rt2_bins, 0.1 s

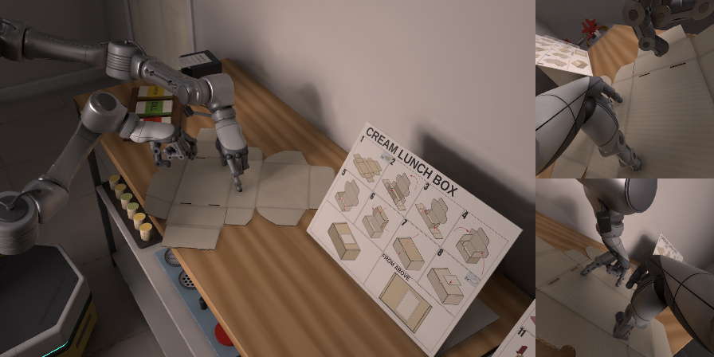R 692 -32 86, 35 3 -94, 93 7 35, 31, tips 14 18 123, 16 84 125, 7 47 80, -11 44 71. L 811 18 14, 1 -1 -100, -52 85 -1, 75, tips 9 12 132, 16 -111 134, 6 -47 81, -11 -43 72. Base. Camera 1030 -1174 920, -8 79 -60, 99 10 0

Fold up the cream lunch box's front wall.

0 128 128 128 128 128 128 178 128 128 128 128 128 128 128 128 128 128 128 128 128 128 128 128 128 128 107 128 128 128 128 128 128 128 128 128 128 128 128 128 128 128
